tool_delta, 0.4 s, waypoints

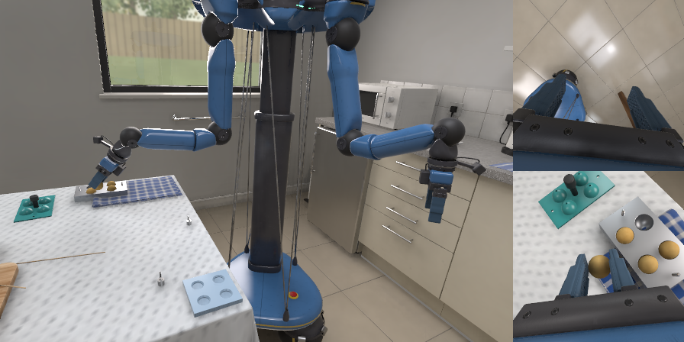R -562 434 1002, -64 77 0, 0 0 100, 33. L 514 369 748, 3 100 -8, -42 -6 -91, 94. Base. Camera 526, 2 34 94, 100 -5 0

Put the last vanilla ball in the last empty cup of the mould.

R546576544484500518498 L500500500 B500500500
